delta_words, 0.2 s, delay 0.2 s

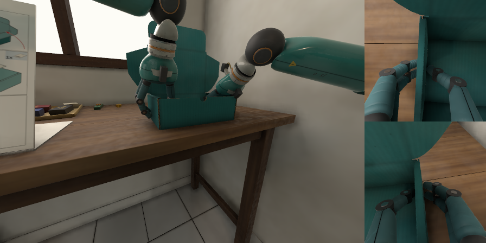R 123 68 473, -24 64 73, 95 -1 32, 11, tips 0 -24 145, 12 4 146, -12 5 146. L -79 68 351, -22 92 33, 91 7 41, 13, tips 0 11 145, 12 -19 147, -12 -18 147. Base. Head -18 16. Camera 101, 0 28 96, 100 0 0

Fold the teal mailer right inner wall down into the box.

R down 2 tipaway 1 open 19t500497500i500516501m500515501 L right 0 open 13t500511500i500498500m500497500 B500500500
